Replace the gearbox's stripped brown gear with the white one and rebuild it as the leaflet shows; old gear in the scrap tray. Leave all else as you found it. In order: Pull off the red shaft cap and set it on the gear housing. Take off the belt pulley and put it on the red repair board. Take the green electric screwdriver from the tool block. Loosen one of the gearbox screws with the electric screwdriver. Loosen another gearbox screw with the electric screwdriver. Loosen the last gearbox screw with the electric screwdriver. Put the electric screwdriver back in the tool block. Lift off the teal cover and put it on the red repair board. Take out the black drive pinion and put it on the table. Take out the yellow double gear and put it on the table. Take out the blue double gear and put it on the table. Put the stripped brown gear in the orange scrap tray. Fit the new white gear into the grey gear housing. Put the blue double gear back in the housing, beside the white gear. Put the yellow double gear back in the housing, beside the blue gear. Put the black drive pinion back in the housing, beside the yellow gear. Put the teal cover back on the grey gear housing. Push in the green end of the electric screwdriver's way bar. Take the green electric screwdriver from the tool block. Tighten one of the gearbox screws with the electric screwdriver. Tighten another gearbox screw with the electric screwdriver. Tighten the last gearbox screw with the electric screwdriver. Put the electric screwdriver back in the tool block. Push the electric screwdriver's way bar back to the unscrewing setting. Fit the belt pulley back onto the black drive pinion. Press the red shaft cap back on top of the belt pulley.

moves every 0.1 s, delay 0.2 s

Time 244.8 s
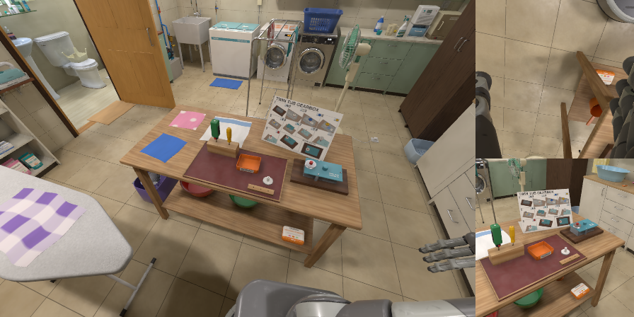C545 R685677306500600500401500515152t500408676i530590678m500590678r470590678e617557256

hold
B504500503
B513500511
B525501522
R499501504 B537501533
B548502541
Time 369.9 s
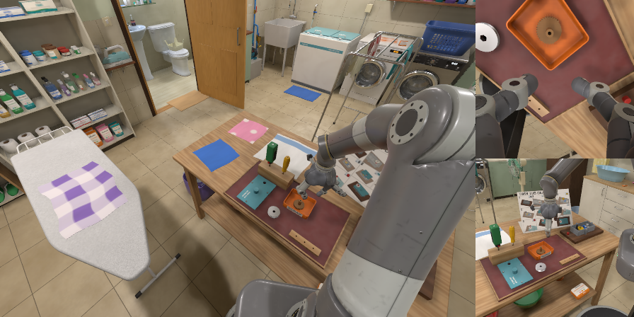C545 R578678375505600500599495514042t500467676i530623659m500532678r470622659e568539303

R456519524501513501500
R456519523501512500500
R456519523501512500500
R456520523500513501500
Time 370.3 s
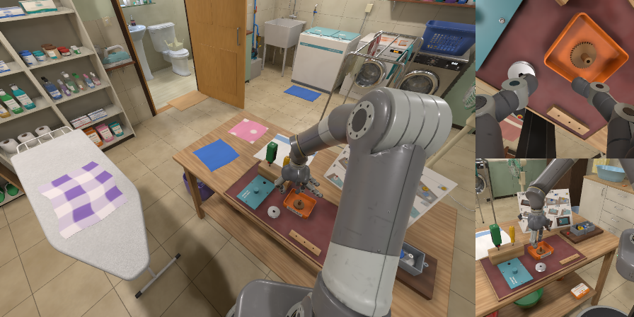C545 R558686385505600500600495494042t500467676i530623659m500532678r470622659e560545315

R456520523500513501500
R457519523501512500500e477521522
R459518521502511500500
R465516519501510500500
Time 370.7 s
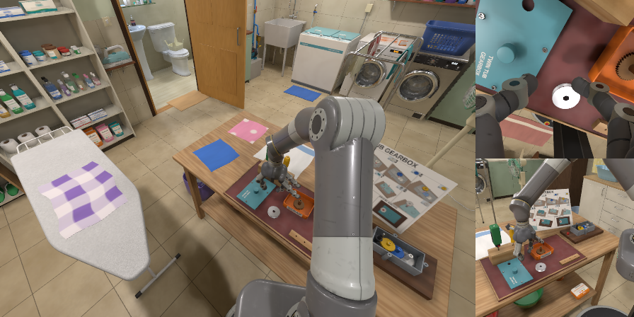C545 R538695395504600498597496475042t500467676i530623659m500532678r470622659e549554327

R475511514501507500500
R484507509501504501500
R493502503501502501500
hold
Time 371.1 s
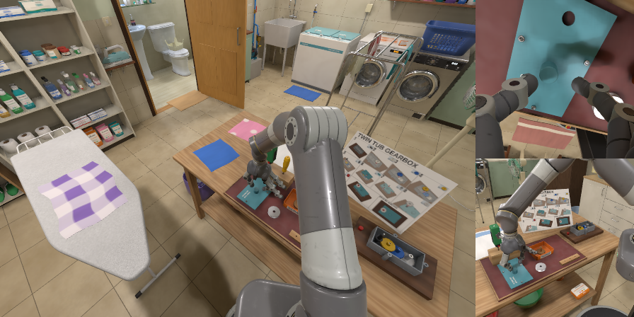C545 R526701401504600498593496463042t500467676i530623659m500532678r470622659e540563334

hold
R500500500
R499500498
R496500494
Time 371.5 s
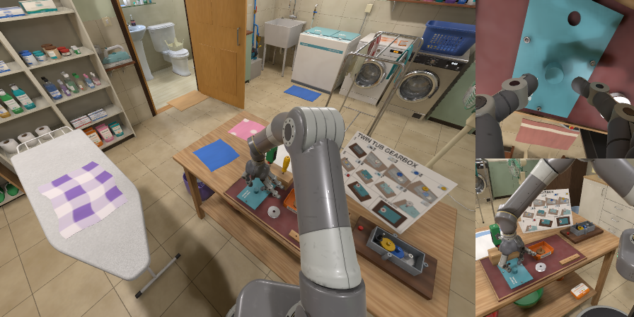C545 R524702402503600499592497461042t500467676i530623659m500532678r470622659e539563335

R494500492
R496500494
hold
hold
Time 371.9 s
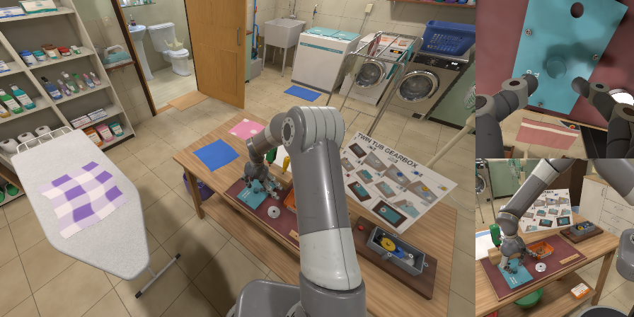C545 R522702400503600499592497461042t500467676i530623659m500532678r470622659e538562334

R500506500499499500500
R499512500
R499514500
R500512500
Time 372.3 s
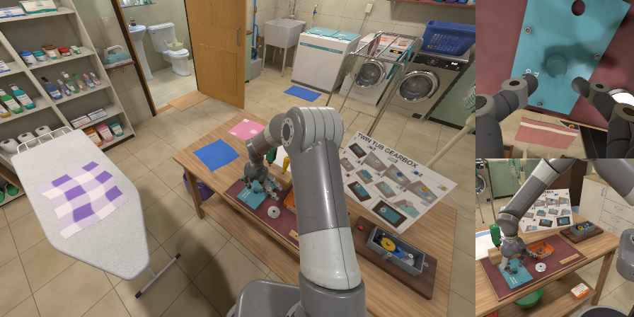C545 R522704400503600498592496462042t500467676i530623659m500532678r470622659e538563334

R501509500
R501507499t500504500i500502498m500495500r500503497
R500504499t500512500m500487500
Rt500512500
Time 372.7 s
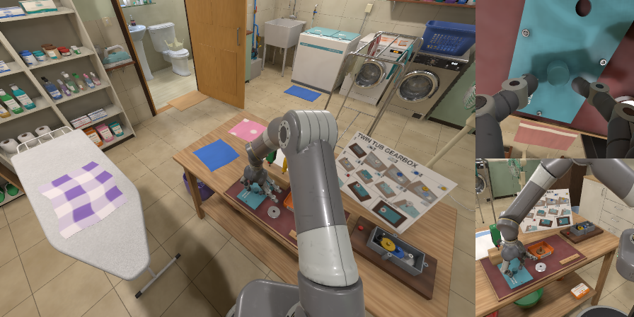C545 R522708400503600498592496462042t500467676i530623659m500532678r470622659e537566336

R500501500t500508498i500501499m500488496r500502498
Rt500517493i500499501m500474488r500499501
Rt500524488i500495504m500462479r500495504
Rt500520492i500492507m500473487r500492506
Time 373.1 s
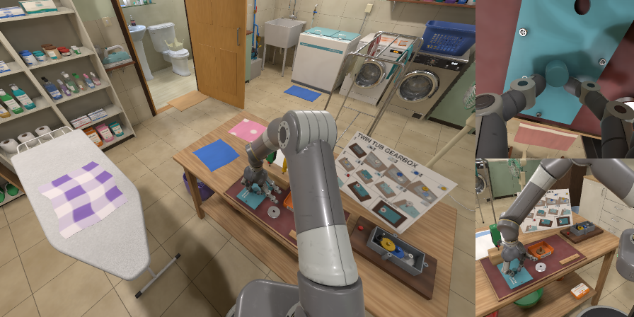C545 R522709400503600498592496462021t500477676i530622660m500521678r470621660e537567337

Rt500511496i500491507m500488495r500491506
Rt500504499i500497502m500497500r500498502
Rt500490503i500505496m500514505r500507495
Rt500481504i500511491m500526507r500512490
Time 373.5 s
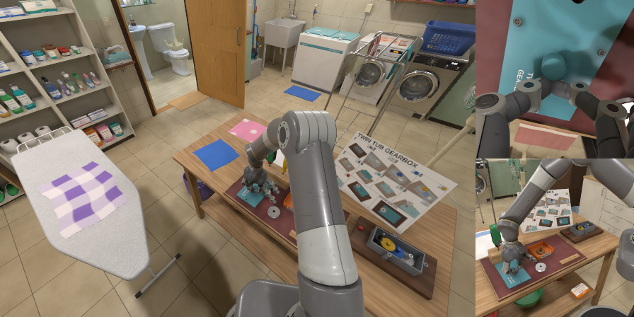C545 R521709400503600498592496462000t500486672i530613667m500504671r470612667e537567337

Rt500481503m500526506r500509492
Rt500486502i500508493r500506495
Rt500492501
Rt500495501i500504496
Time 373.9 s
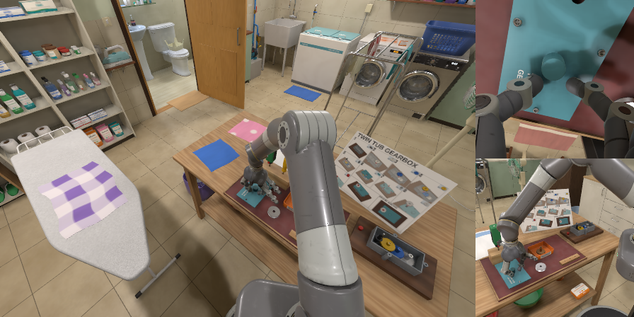C545 R522709400503600498592496462033t500471675i530620661m500527678r470623658e537567337

R500501501t500496501i500504496
R502501505
R503501509t500497501i500505496
R503501511
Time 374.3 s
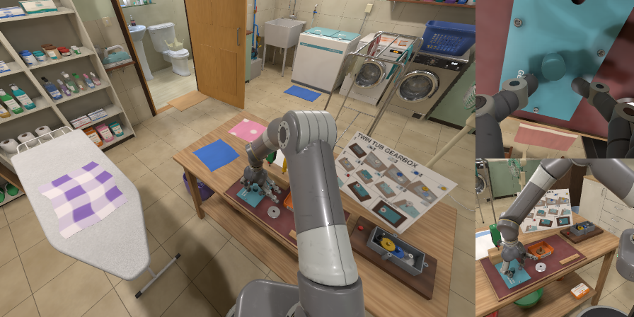C545 R522709400503600499592496462041t500467676i530621660m500531678r470625657e537567337

R503501510i500503497
R502501506
hold
Rt500499500
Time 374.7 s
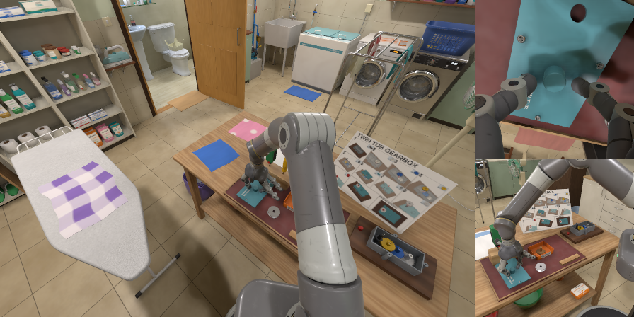C545 R523709404503600499592497462043t500465676i530625657m500531678r470625657e538569338

Rt500509500m500492500
Rt500513500m500489500
Rm500488500
Rt500504499i500499501m500495499
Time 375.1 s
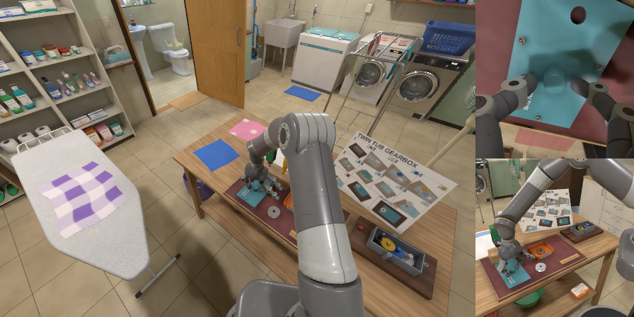C545 R523709405503600499592497462038t500468676i530625657m500528678r470625657e538569339

Rt500512495i500495505m500481493r500497503
Rt500522490i500493506m500466483r500494506
Rt500526488i500493506m500462480r500492507
Rt500521492i500492506m500469486r500491507
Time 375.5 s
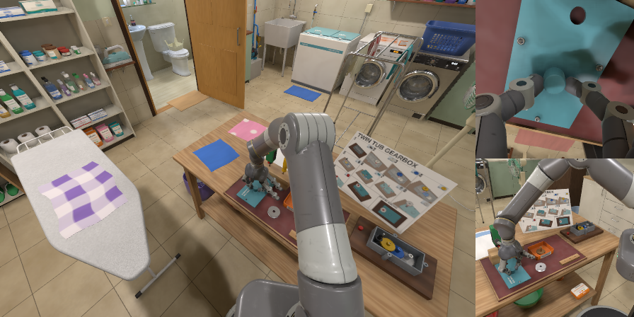C545 R523709404503600499592497462021t500476675i530623659m500521677r470624658e538569339

Rt500515495i500492506m500477491r500490508
Rt500511497i500492506m500483494r500491506
Ri500492505r500492505
Rt500506498i500498501m500491497r500499501
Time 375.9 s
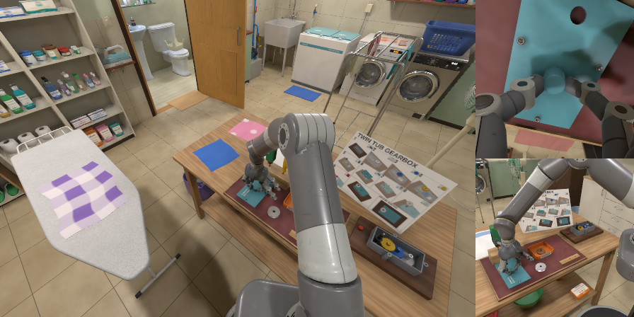C545 R523709404503600498592496462020t500477675i530613666m500520677r470613667e538569339

Rt500500499i500504497m500499500r500505496
Rt500499500m500501500
Rt500498500m500502500
Rt500498500m500502500r500505496
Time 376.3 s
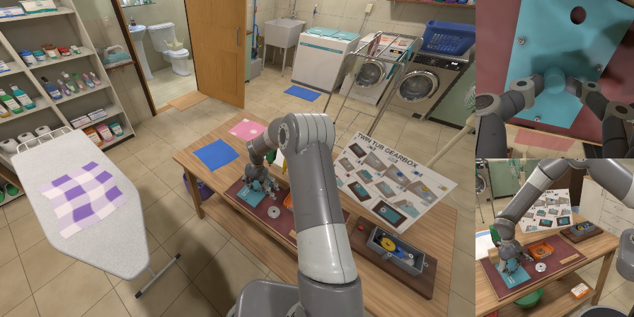C545 R523709404503600498592496462023t500475675i530611667m500522678r470611668e538569339

Rr500505496
Rt500498500
Rt500498500
hold
Rt500498500
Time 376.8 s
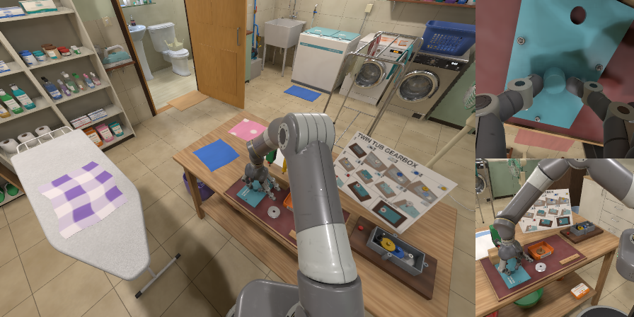C545 R523709404503600498592496462027t500473675i530614666m500524678r470608670e538569339

R500500501r500505496
R501500502
R501500503t500503501i500511491m500496500r500517486
Rt500503501
Rm500499500
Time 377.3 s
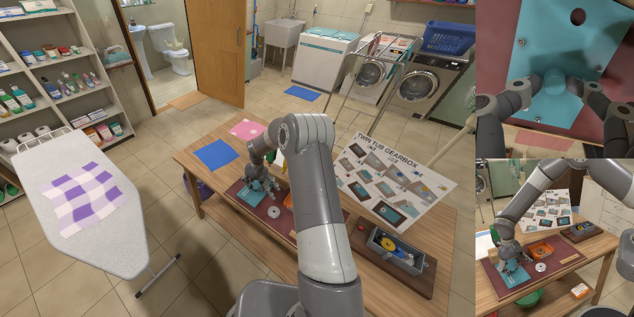C545 R523709405503600498592496462028t500472675i530614666m500524678r470607671e538570339

Rt500504500m500501500
Rt500501500m500498500
Rt500511496i500497503m500481493r500504496
Rt500521491i500493506m500464483r500501500
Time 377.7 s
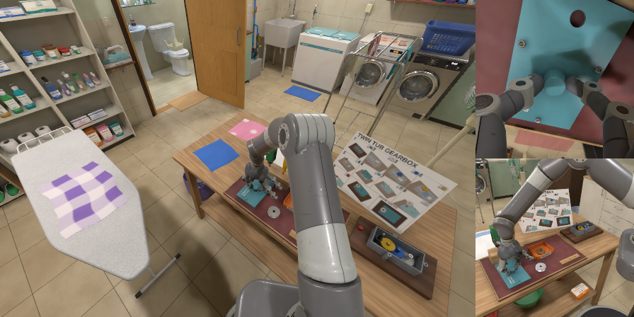C545 R523709405503600499592496462026t500475676i530624657m500524678r470619662e538570339

Rt500528487m500457476r500496503
Rt500526489i500492506m500460479r500494504
Rt500525489i500492506m500461480r500492506
Rt500524490i500492506m500462481r500492505
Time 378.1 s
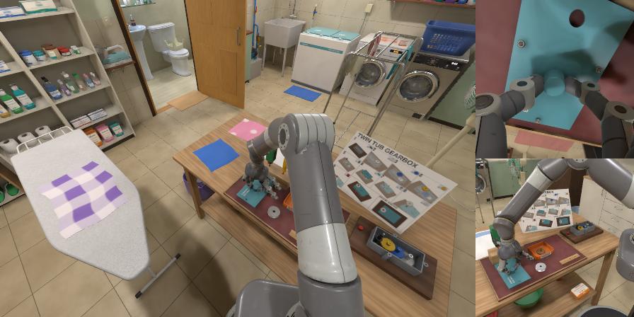C545 R523709405503600498592496462020t500476675i530618662m500520677r470617664e538570339

Ri500492505m500463481r500492505
Ri500492505r500493505
Rt500523491i500492505m500464482r500492505
Ri500492505r500494503
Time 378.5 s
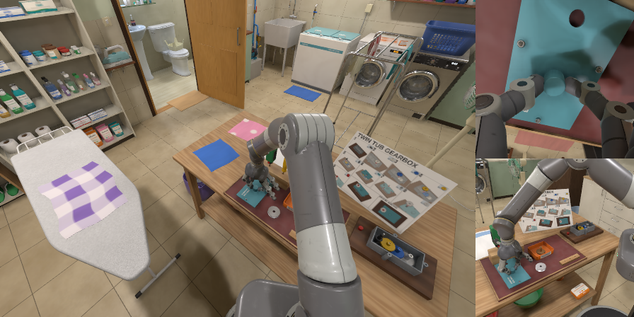C545 R523709405503600498592496462020t500476675i530610668m500520677r470608670e538570339

Ri500493504r500500499
R501493499i500496502r500500499
R501483498r500497501e505489493
R507475490500497500500i500498501r500494503
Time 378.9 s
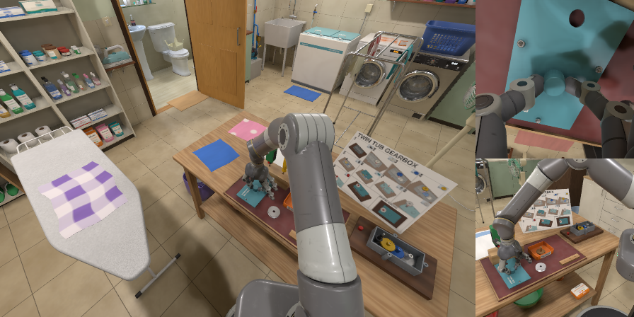C545 R523709405503600498592496462020t500476675i530601674m500520677r470601674e538570339

R515474478500494500500t500522491m500465483r500493503
R522476467500491500500
R526478461500488500500
R531481460499487500500i500499500
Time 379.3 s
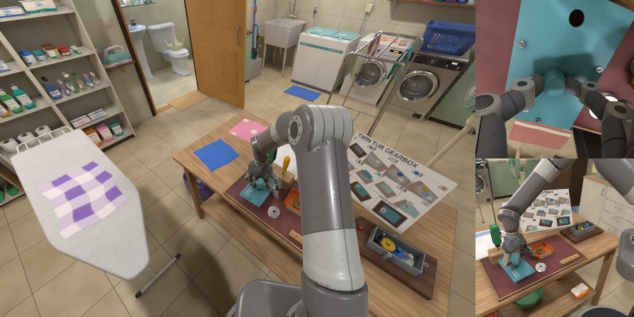C545 R528699399503600499595497468021t500476675i530598675m500520677r470596676e541561333

R536484463499487500500
R541488467499486500500i500499500
R545491471499485500500i500498501
R548493474499485500500e529489480
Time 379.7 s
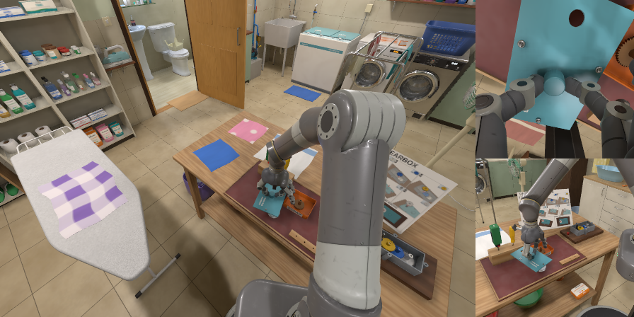C545 R542691382504600500599497487021t500476675i530597676m500520677r470594676e550548320

R549494476499486500500e529491480
R550495477499486500500e526493481
R549495477499485500500e524494480
R549495477499486500500e524495480
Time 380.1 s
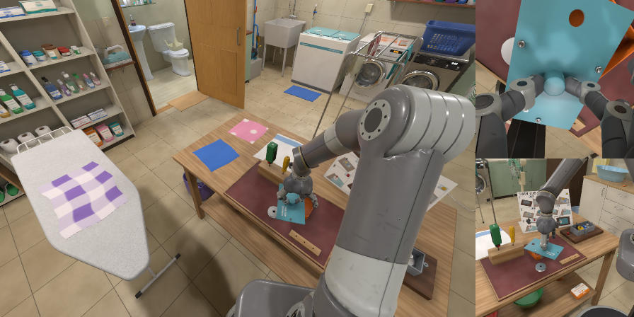C545 R563688371503600501599497510021t500476675i530595677m500520677r470594676e561542310

R549495477500486500500
R550495477500486499500
R549495477499485499500
R549495477499485500500
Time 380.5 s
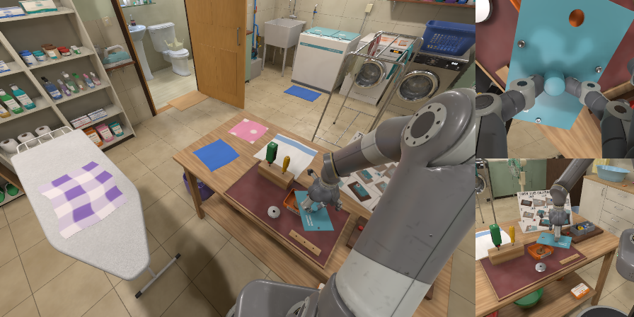C545 R585686361503600501595497532021t500476675i530595677m500520677r470594676e572539301

R550495477500486500500
R550495477500486500500
R549495477500485500500e523503478
R549495478500485499500e523504478
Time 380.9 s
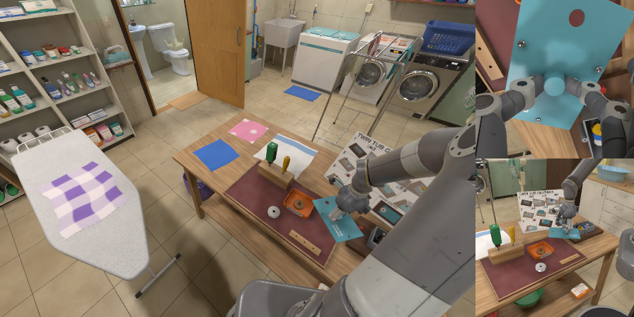C545 R607684351503600502585497553021t500476675i530595677m500520677r470594676e581539293

R549495477500485499500
R549495477499486500500
R549495477499486500500
R550495477500485500500
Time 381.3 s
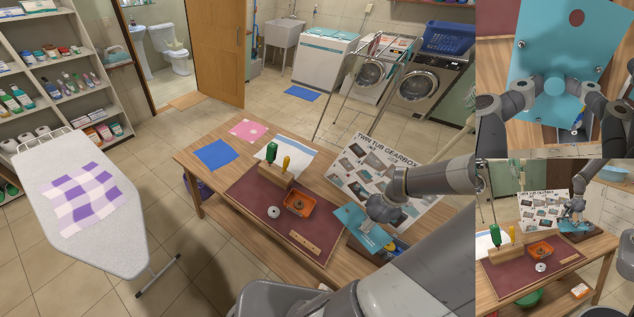C545 R629682341503600502570497571021t500476675i530595677m500520677r470594676e591540283

R549495477500485500500
R547495478500486499500
R544496479500487499500
R533503485500490499500
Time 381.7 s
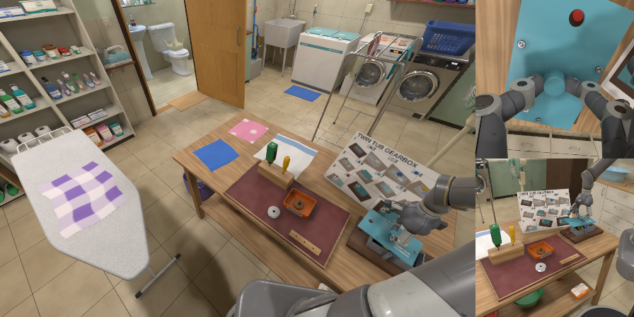C545 R651680332501600503553497585021t500476675i530595677m500520677r470594676e601544275

R519512491500494500500e517513493
R507512497
R502505500500500499500
hold
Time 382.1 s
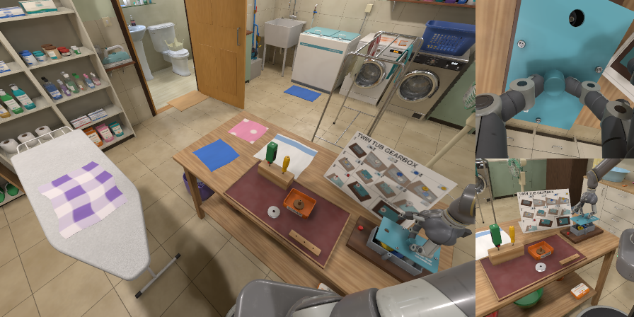C545 R663683326501600503541497591021t500476675i530595677m500520677r470594676e609550270

hold
R500505499500500500500
R499511498
R499515498
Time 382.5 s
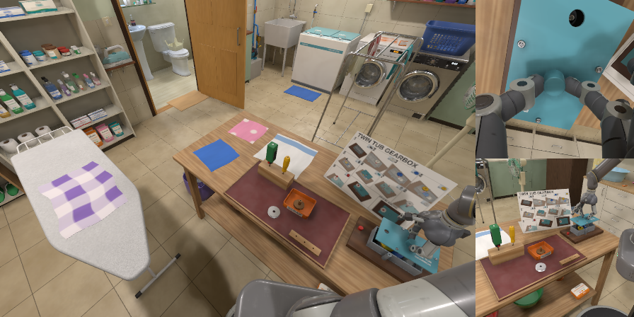C545 R664684326502600503541497591021t500476675i530595677m500520677r470594676e610550271

R499516499
R500514500
R500509500
R500504500
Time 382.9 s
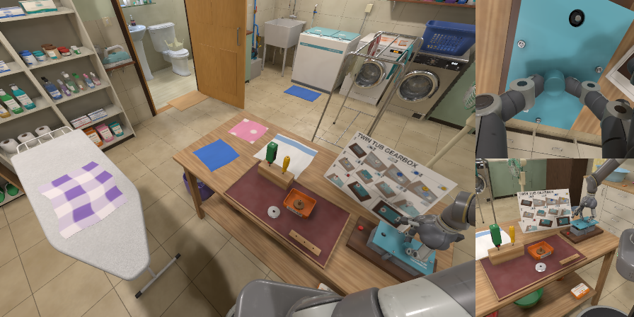C545 R663691325501600503541497591021t500476675i530595677m500520677r470594676e612553272

hold
hold
R499500500
R499500501500500501500
R499500501
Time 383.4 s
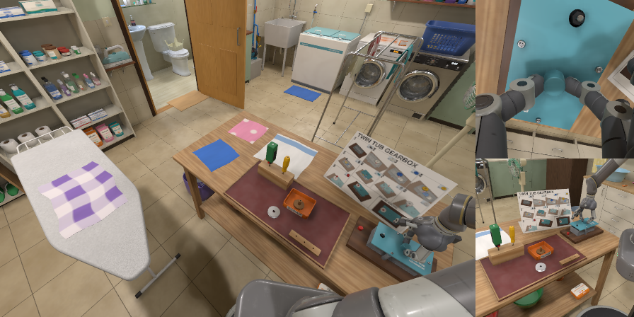C545 R663693325502600503541497591021t500476675i530595677m500520677r470594676e613554272

R500501500
hold
hold
R500501500
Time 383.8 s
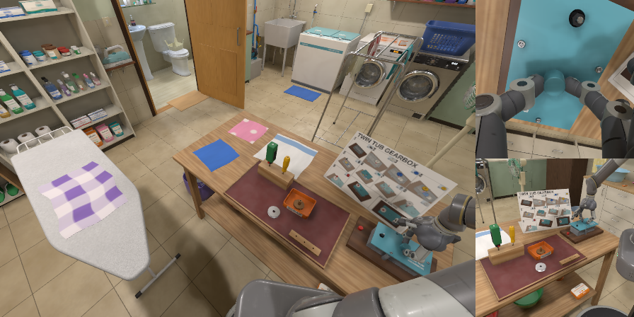C545 R663693325501600503541497591021t500476675i530595677m500520677r470594676e614555272

R500502500
R500502500
R500502500
hold
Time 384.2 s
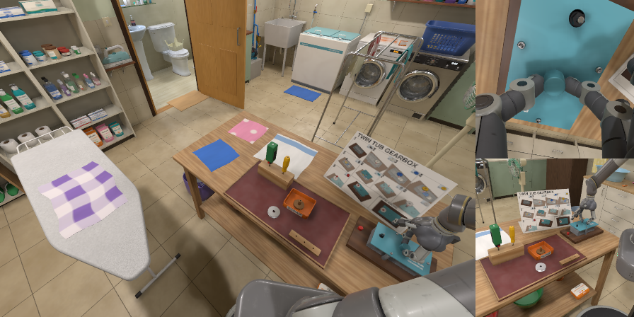C545 R663694326501600503541497591021t500476675i530595677m500520677r470594676e614555273

hold
hold
R500501500
R500502500t500517494m500473489
R499502500t500506498m500490497
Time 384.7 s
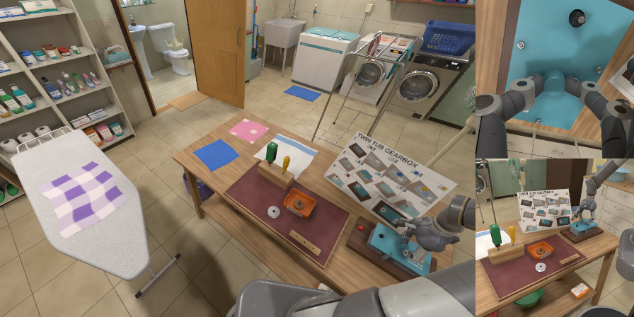C545 R663694326501600503541497591021t500476675i530595677m500520677r470594676e614556273

R499501500t500499500m500501500
Rt500498500m500502500
Rt500497500m500503500
Rt500496500m500503500
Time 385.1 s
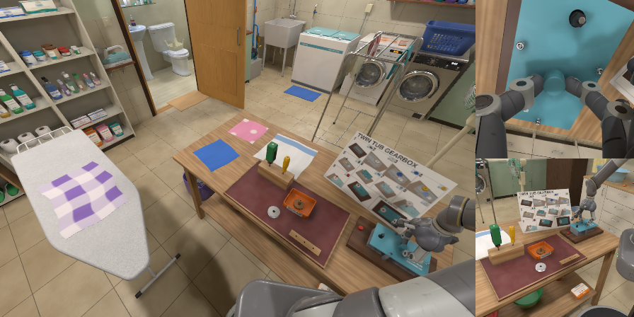C545 R663695326501600503541497591023t500475675i530595677m500521678r470594676e615556273

Rt500492500i500515492m500508500r500514493
Rt500491500i500517491m500507500r500517491
Rt500491500i500517490m500505500r500521488
Rt500493500i500514490r500518488
R500495500t500495501i500510492r500513490
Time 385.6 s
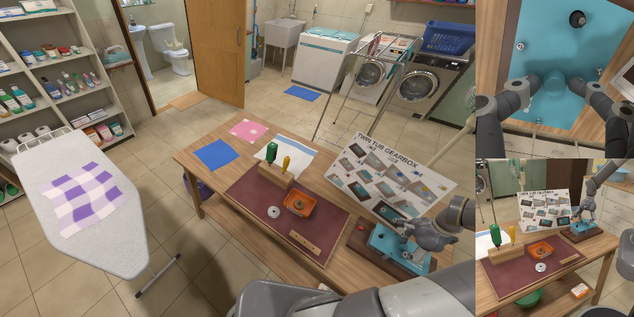C545 R663695326501600503541497591037t500469675i530606671m500529678r470604671e615556273

R500486500i500511491r500508493
R500476500t500503501
R499469501t500505500
R494468505t500494500m500511500
